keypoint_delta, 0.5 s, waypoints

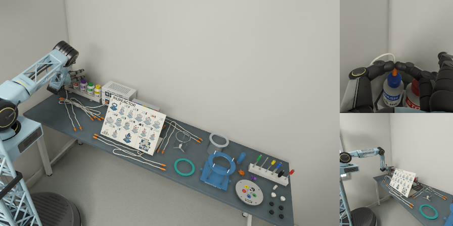R -674 1043 1673, 5 3 100, 100 -3 -5, 0, tips 0 -16 160, 30 111 167, 0 5 163, -30 111 168. Base. Camera 2015, 11 62 78, 98 -17 0

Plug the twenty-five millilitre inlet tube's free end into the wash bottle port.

R502514494499505500499505501t500509495i500509494m500490493r500507496 B500500500
